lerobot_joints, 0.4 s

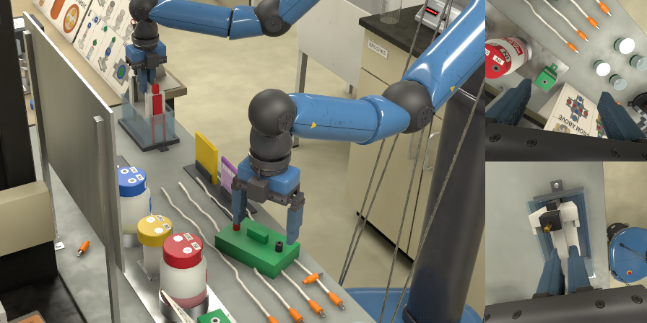R joints 34 35 63 -1 -97 -123, 540 -535 140, 0 -3 -100, -100 2 0, 12. L joints 4 47 64 0 -111 25, 678 251 270, 0 0 -100, -47 88 0, 94. Torso joints 830. Base. Camera 1275 1120 1085, -45 -71 -55, -86 52 3
{"right_j1.pos": 34.2, "right_j2.pos": 34.7, "right_j3.pos": 63.2, "right_j4.pos": -1.3, "right_j5.pos": -97.1, "right_j6.pos": -123.3, "right_grip.pos": 12, "left_j1.pos": 3.5, "left_j2.pos": 46.8, "left_j3.pos": 64.4, "left_j4.pos": 0.1, "left_j5.pos": -111.2, "left_j6.pos": 24.8, "left_grip.pos": 100, "t1.pos": 830.0, "forward.pos": 0.0, "left.pos": 0.0, "turn_left.pos": 0.0}

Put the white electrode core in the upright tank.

{"right_j1.pos": 34.7, "right_j2.pos": 36.0, "right_j3.pos": 51.9, "right_j4.pos": -0.3, "right_j5.pos": -87.6, "right_j6.pos": -123.6, "right_grip.pos": 6, "left_j1.pos": 3.5, "left_j2.pos": 46.7, "left_j3.pos": 64.6, "left_j4.pos": 0.1, "left_j5.pos": -111.3, "left_j6.pos": 24.8, "left_grip.pos": 100, "t1.pos": 830.1, "forward.pos": 0.0, "left.pos": 0.1, "turn_left.pos": 0.0}
